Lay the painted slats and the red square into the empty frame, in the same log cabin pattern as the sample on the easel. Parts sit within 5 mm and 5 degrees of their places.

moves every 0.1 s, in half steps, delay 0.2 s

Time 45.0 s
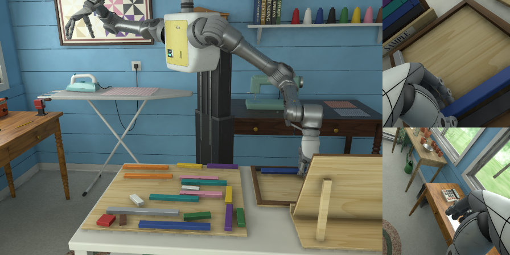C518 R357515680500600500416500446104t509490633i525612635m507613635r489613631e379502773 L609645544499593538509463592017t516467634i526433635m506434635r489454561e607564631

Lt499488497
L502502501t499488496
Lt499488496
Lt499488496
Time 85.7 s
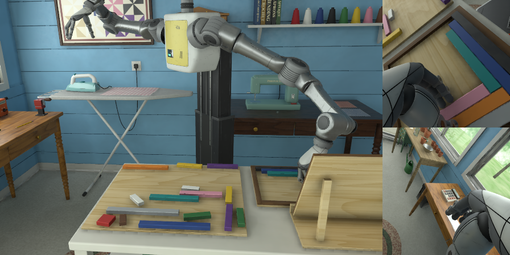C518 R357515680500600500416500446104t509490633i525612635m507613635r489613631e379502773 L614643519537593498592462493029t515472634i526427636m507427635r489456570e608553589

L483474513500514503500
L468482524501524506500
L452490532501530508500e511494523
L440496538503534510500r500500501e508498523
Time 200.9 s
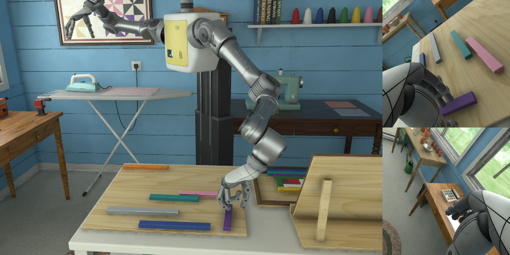C518 R357515680500600500416500446104t509490633i525612635m507613635r489613631e379502773 L531640472502600500600498495029t515472634i526427635m506427635r489457571e563565547

L494502498499510502500
L500500500
hold
hold
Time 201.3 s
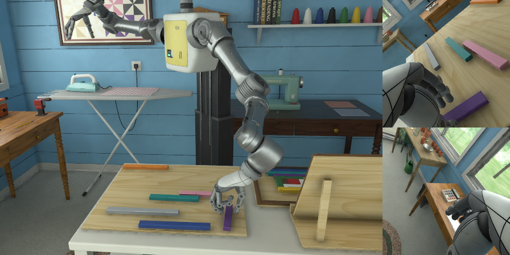C518 R357515680500600500416500446104t509490633i525612635m507613635r489613631e379502773 L527641469500600500599500483029t515472634i526427635m506427635r489457571e557563543

L500510503
L500520503
L500524503
L500522503
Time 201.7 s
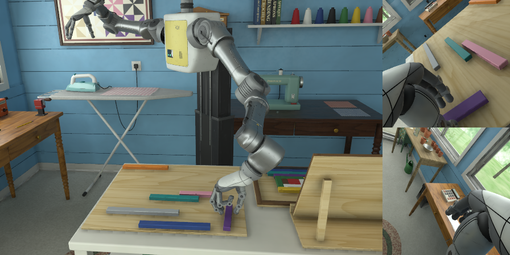C518 R357515680500600500416500446104t509490633i525612635m507613635r489613631e379502773 L527643470500600500599500483029t515472634i526427635m506427635r489457571e555564542

hold
hold
hold
hold
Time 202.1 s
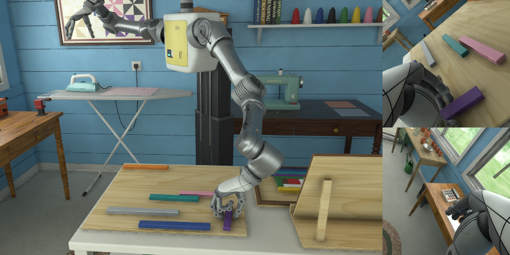C518 R357515680500600500416500446104t509490633i525612635m507613635r489613631e379502773 L527646470500600500599500483029t515472634i526427635m506427635r489457571e553564542

Lt500497500i500503500m500504500
L500502500t501496500i500504500m500505500
Lt501496500i500505500m500505500
Lt501496500i500505500m500505500
Li500504500
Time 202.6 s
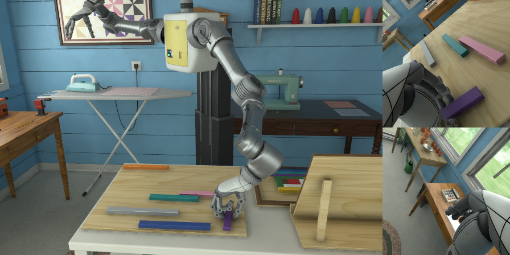C518 R357515680500600500416500446104t509490633i525612635m507613635r489613631e379502773 L527646470500600500599500483022t515469634i526430635m506431635r489457571e552564542

Lt500498499i500500499m500501499
Lt500496499i499500500m500501499r500500498
Lt500494499i499502500m500503499r500500497
L502492501t500495499r500500497
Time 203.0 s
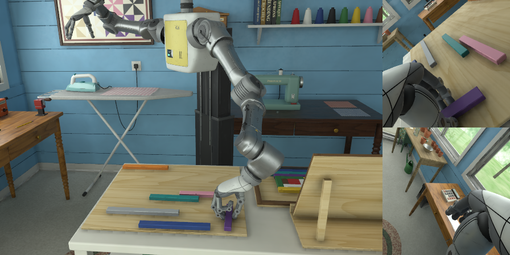C518 R357515680500600500416500446104t509490633i525612635m507613635r489613631e379502773 L527646470500600500599500483020t515468634i526432635m506433636r489457571e553564542

L502476501t500496499i500503499r500500497
L505464506501498498500
L513460517501498496500
L527466534498498493500r500499499
